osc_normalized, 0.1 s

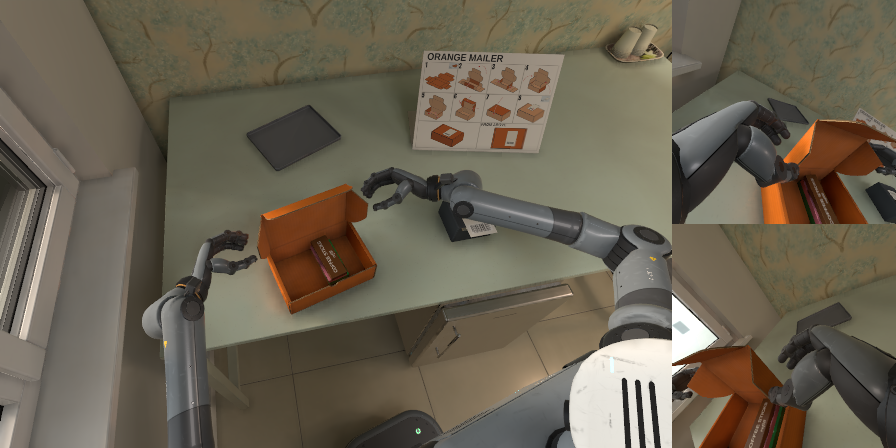R 639 -79 1175, -2 93 -37, 100 1 -1, 39, tips 17 19 123, 26 75 124, 6 75 125, -15 75 121. L 626 252 1174, 6 -93 -37, -100 -6 0, 40, tips 17 -19 123, 26 -75 124, 6 -75 125, -15 -75 121. Base. Camera 155 260 1938, 49 -24 -84, -42 -91 2

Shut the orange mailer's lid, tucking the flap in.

[0.018, 0.014, -0.003, 0.028, 0.003, 0.028, 0.18, 0.000, 0.000, 0.000, 0.000, 0.000, 0.000, 0.000, 0.000, 0.000, -0.001, 0.007, 0.000, 0.023, -0.012, 0.000, -0.030, 0.001, -0.033, 0.16, 0.000, 0.006, 0.000, 0.000, 0.000, 0.000, 0.000, 0.000, 0.000, -0.001, -0.010, 0.000, 0.000, 0.000, 0.000]
